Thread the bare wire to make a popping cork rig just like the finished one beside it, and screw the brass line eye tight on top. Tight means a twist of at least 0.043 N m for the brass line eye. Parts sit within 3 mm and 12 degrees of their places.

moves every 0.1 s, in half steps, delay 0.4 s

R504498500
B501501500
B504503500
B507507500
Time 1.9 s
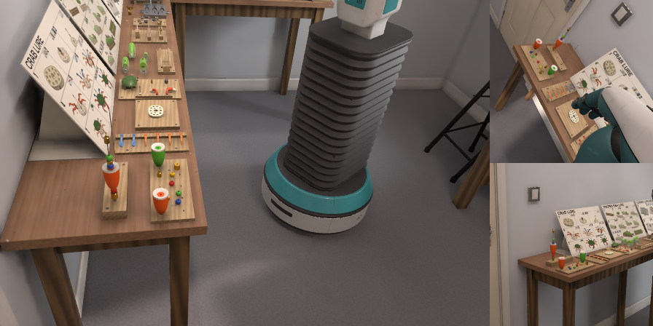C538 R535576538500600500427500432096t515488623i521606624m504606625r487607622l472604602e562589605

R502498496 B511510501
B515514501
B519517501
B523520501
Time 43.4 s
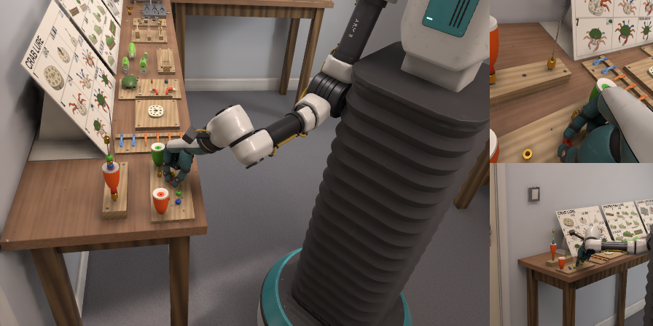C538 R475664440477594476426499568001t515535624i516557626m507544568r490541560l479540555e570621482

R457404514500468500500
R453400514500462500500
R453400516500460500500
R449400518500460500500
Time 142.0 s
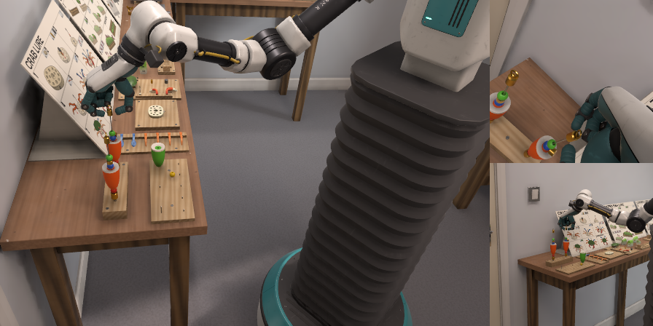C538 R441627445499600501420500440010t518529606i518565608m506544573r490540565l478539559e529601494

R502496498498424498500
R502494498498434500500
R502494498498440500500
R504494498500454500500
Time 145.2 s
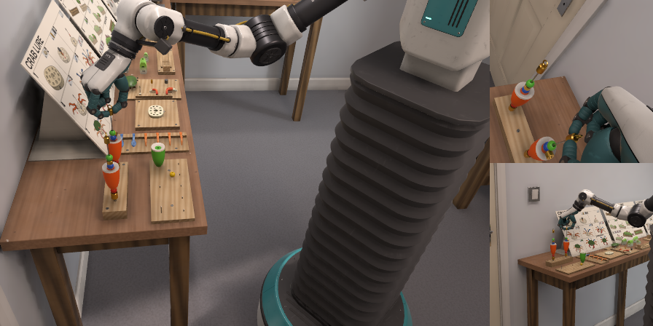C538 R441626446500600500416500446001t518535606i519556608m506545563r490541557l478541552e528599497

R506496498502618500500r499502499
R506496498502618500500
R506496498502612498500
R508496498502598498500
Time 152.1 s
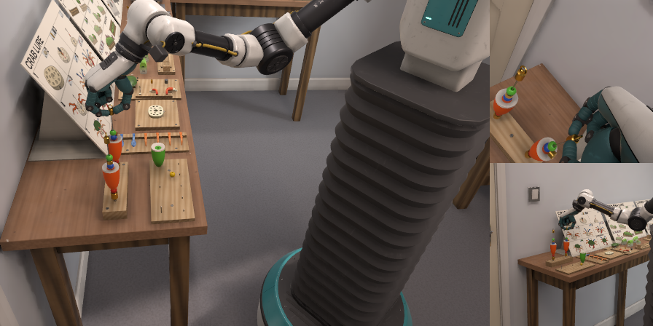C538 R441626446500600499402500480001t517534606i519556608m506545563r490542557l478542551e531602491

R506498498502612498500
R506498498502596498500
R508498498502584498500
R508496498502564498500
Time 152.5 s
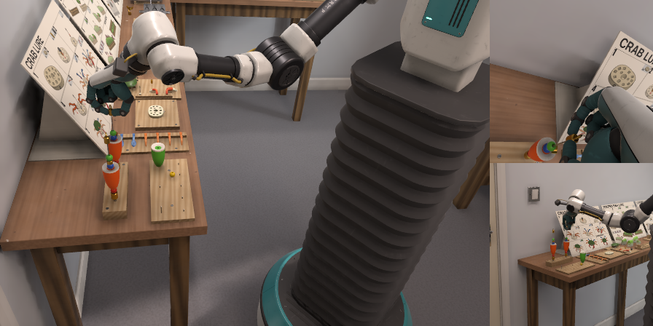C538 R442626446500600499412500548001t518535606i520556608m506545563r490543556l478542551e533599472

R508496498502534498500
Rt501506497i500494497
Rt501504498i500496498
Rt501503498m500500501r500500501l500500501
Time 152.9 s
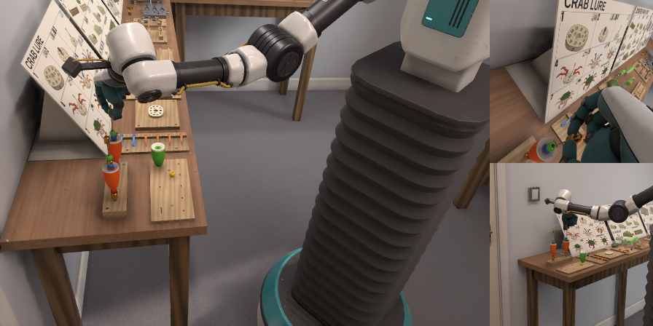C538 R442626446500600500455500590001t518535606i520556608m506545563r490543556l478542551e527585459

Rt500503499i500497499
R502498500500498500500t500501500i500499500
R502498500500490502500t500499500i500501500m500500499r500500499l500500499
R502498502500464502500t500497500i500503500m500500499l500500499
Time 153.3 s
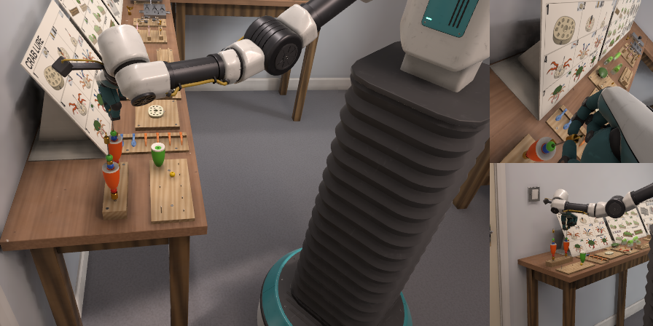C538 R443626446500600501457500590001t518534606i519556608m506545563r490543556l478542551e527583458

R504498502500438500500t500495500i500505500
R504496504500418500500t500493501i499509499m500499505r500498503l501498503
R502496502498402500500t500498500i499506499m500498507r500498506l500499503
R502496502500390500500m500498508r500500505l501498506
R500496500500386502500i499500500m500500506r500500503l500500504
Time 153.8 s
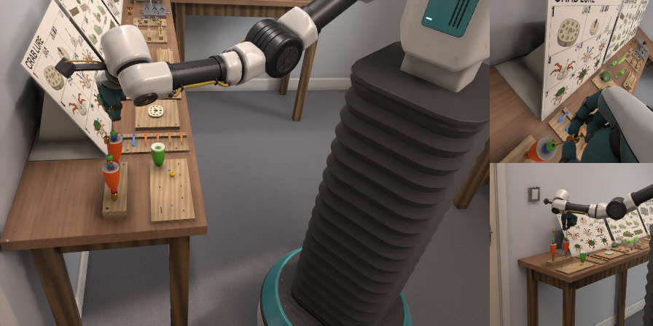C538 R442626446500600501438500579006t518531606i519559609m506545563r490543556l478542551e530590462

R500496500500384502500m500501504r500500502
R500498500498382500500r500500502l500500502
R500496500498384500500r500500502
R500496498498388500500m500500501r500500502
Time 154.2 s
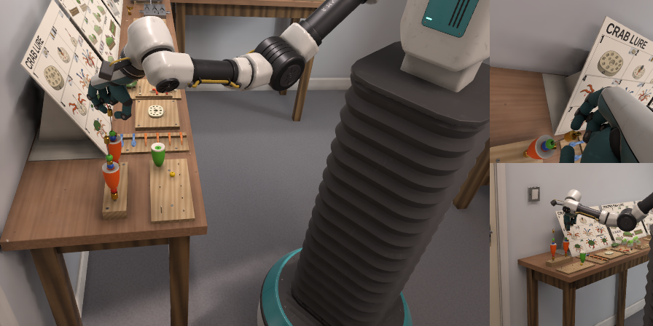C538 R442627446500600501402500520010t518529607i518565608m506543572r490541562l478540556e534602478

R500496498498392500500l501500501
R500496498498398500500r500500502
R500494496498402500500
R500494496498412498500r500499501l500499501
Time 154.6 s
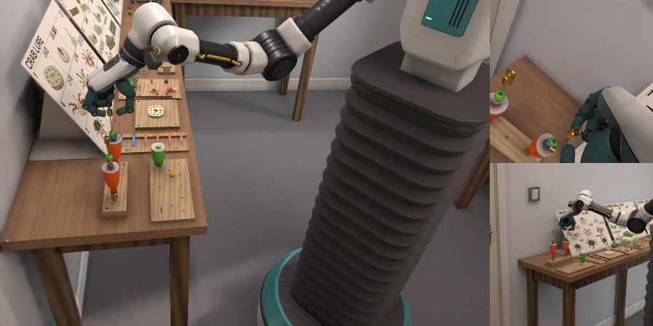C538 R441627446499600501416500445010t518529606i518565608m506544574r490541564l478540558e529601496

R500494498498424498500
R502496500498434500500
R504496498500440500500
R506494498500458500500
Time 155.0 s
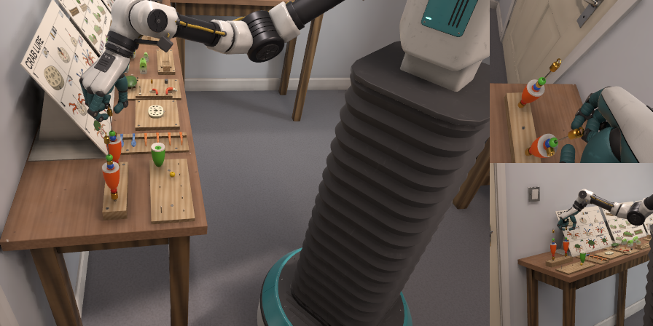C538 R441627445499600500468500405010t518529606i518565608m506543574r491541566l479540559e521591496

R508492498500478500500
hold
hold
R504496502
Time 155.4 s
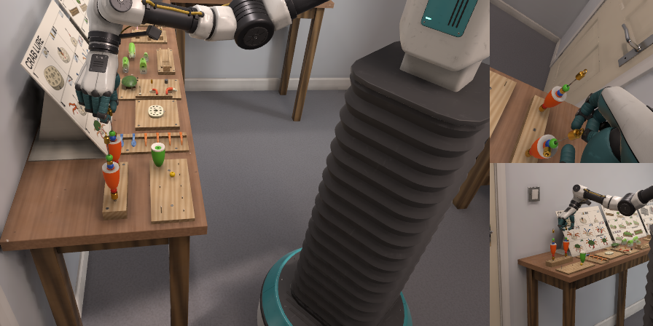C538 R441627445500600500504500400010t518529606i518565608m506543574r491540566l479539560e514578486

hold
hold
Rt500505500i501495500
hold
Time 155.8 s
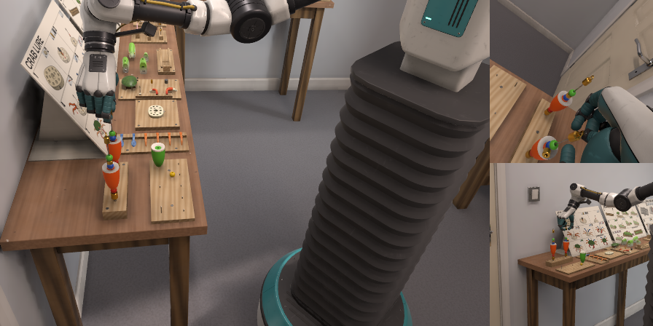C538 R441627445500600499509500400010t518529606i518565608m506543574r491540566l479539560e513577486

Ri501495500
Ri500495500
Ri500495500
Rt499502500i500495500
